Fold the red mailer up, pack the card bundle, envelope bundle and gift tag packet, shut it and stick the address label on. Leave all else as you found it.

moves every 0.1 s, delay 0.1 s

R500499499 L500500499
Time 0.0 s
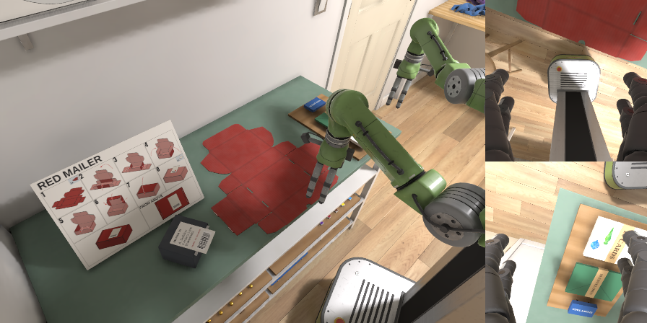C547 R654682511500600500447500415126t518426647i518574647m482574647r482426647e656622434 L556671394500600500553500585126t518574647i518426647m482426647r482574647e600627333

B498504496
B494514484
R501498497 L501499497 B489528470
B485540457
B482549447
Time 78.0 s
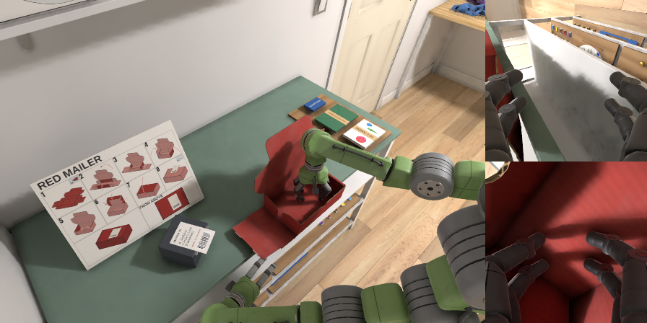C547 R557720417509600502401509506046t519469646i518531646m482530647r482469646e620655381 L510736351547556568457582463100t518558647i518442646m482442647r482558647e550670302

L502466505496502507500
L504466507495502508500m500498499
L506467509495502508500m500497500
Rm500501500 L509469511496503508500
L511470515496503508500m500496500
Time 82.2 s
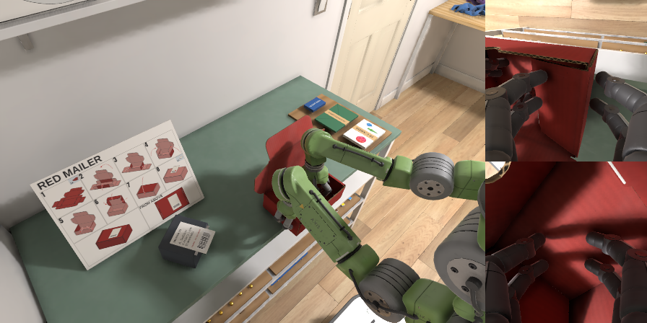C547 R557720417509600502401509506046t519469646i518531646m482531647r482469646e620655381 L539709389518595527428531438053t518540647i518471646m482463647r482538647e572663312

L498509500493500508500t500495500m500505500r500495500
L498508500493500508500t500495500m500505500r500495500
L499507500494500507500t500495500i500500501m500505500r500495500
Ri500523502 L499507500494500506500t500495500m500505500r500495500
L499506500495500506500t500495500m500505500r500495500
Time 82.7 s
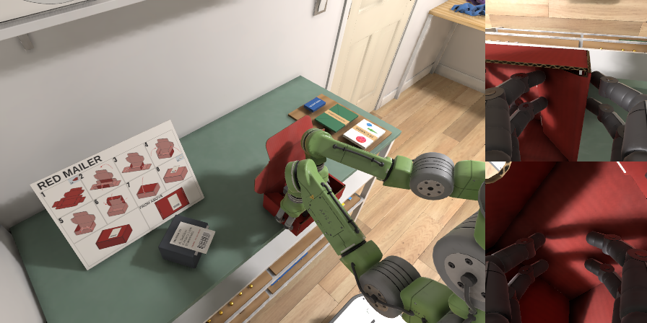C547 R557720417509600502401509506046t519469646i518531646m482531647r482469646e620655381 L538713389504599515424513436049t518533647i518468646m482470647r482531647e573663314

L499505500496500505500t500495500m500499500r500495500
Ri500522503 L499505500496500505500t500495500m500499500r500499500
L498505500495500505500t500495500
L498505500496500504500t500495498i500511497m500512497r500490497
L498505499
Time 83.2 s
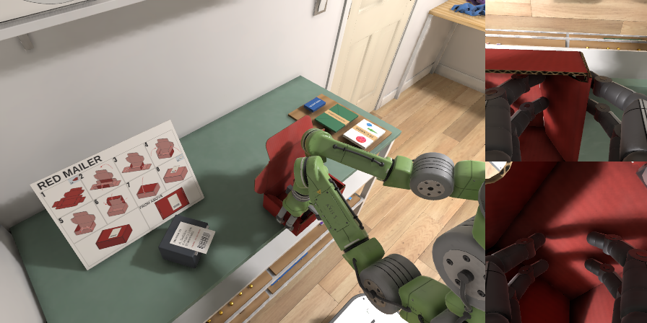C547 R557720417509600502401509506047t519469646i518532646m482531647r482469646e620655381 L537715388494600507424500435042t518526647i518468647m482471647r482527647e573664316

L497504498t500496499i500511498m500512498r500491498
L495503498t500495499m500509498r500492498
L495504497t500495499i500507498m500508498r500492498
L495503497500500499500t500494499i500509498m500510498r500490498
Ri500521503 L496502498t500494499i500510498m500512497r500490498
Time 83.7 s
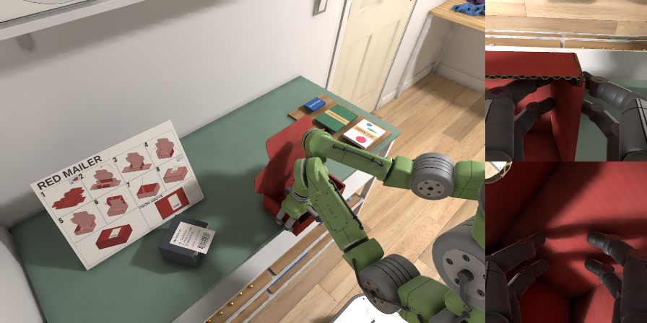C547 R557720417509600502401509506046t519469646i518532646m482531647r482469646e620655381 L536717387492600505424498435025t518519645i518478645m482480645r482518644e573664316

L497502498i500511497m500513496r500490497
L497502499500500500500t500495498i500512496m500514495r500490496
Lt500495498i500514496m500516495r500489496
Ri500520503 Lt500494498i500515495m500517494r500488496
Li500516494m500518493r500487495
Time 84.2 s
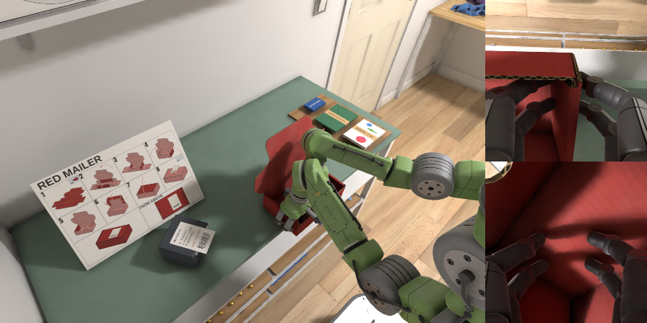C547 R558720417509600502401509506047t519469646i518532646m482531647r482469646e620655381 L535717387493600506424499435020t518515644i518479645m482480645r482515644e573664315

Lt500493497i500517494m500519493r500485494
Ri500519504 Lt500492497i500519493m500521492r500484494
Lt500491496i500520492m500522491r500483493
Li500521492m500523491r500482492
Lt500490495i500522491m500524490r500481491
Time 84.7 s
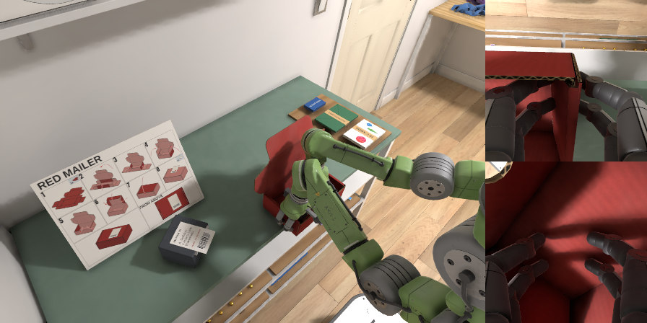C547 R557720417509600502401509506046t519469646i518532646m482531647r482469646e620655381 L535717387493600506424499435019t518515644i518480645m482481645r482514644e573664315

R504514499i500519503 Lt500489495i500522491m500524489r500480491
Lt500489495m500522490r500479490
Lt500490496r500480491
L500500501t500487495i500515494m500519492r500477489
Lt500486494i500517493m500520491r500476488
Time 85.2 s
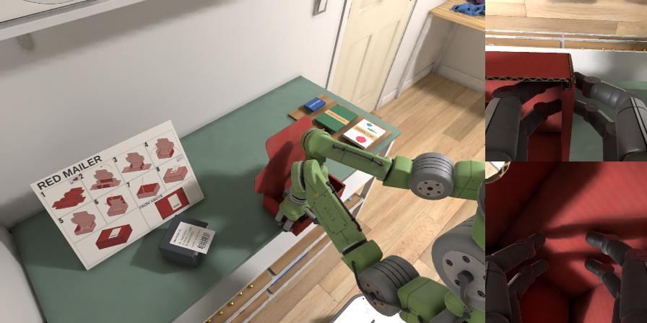C547 R557720417509600502401509506045t519469646i518530647m482531647r482469646e620655381 L534717386493600506424498435005t518510642i518490642m482490642r482510642e573664315

Li500518492m500522490r500475488
Lt500485493i500520490m500524488r500474486
Ri500521503 Lt500485492i500521489m500525487r500473485
L500500501503500497500t500484491i500522488m500526485r500472483
L499500501507500492500
L499499500509500490500t500482490i500524487m500528484r500470481
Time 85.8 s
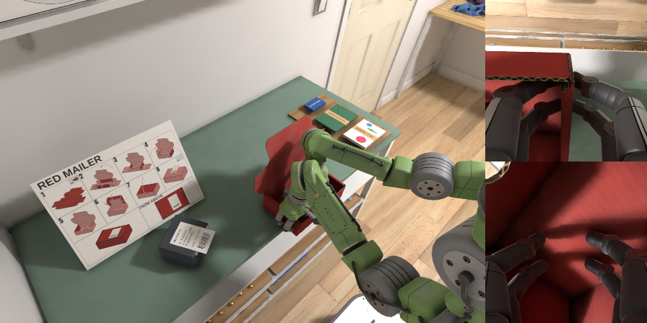C547 R557720417509600502401509506045t519469646i518530647m482531647r482469646e620655381 L534717386495600507424501435004t518509643i518490643m482490643r482509643e573665315

L499499500509500489500i500525486m500529483
L499499501506500492500t500481489i500526484m500531481r500469480
hold
Li500528483m500532479
Ri500522502
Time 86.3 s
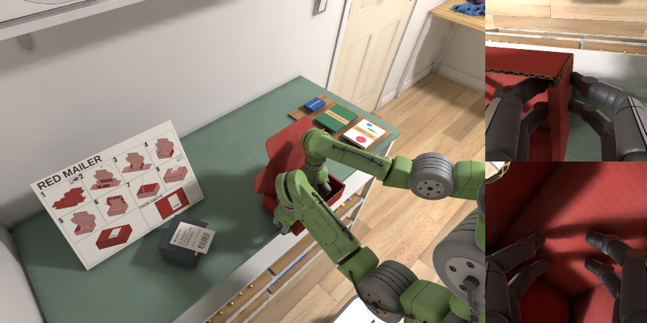C547 R557720417509600502401509506045t519469646i518530647m482531647r482469646e620655381 L534717386509598519425519436004t518509643i518489643m482489644r482508642e572665312

hold
hold
R506503497t500501500i500516503m500499500
R507492496501501497500i500502502m500497500r500502500 Lt500487494i500521489m500526485r500477487
R504480497500498503500t500505499i500490498m500492498r500507499 Lt500491496i500515492m500521489r500482491
R503469499498494510500t500508498i500478495m500488497r500512497 Lt500494498i500512495m500517492r500486494
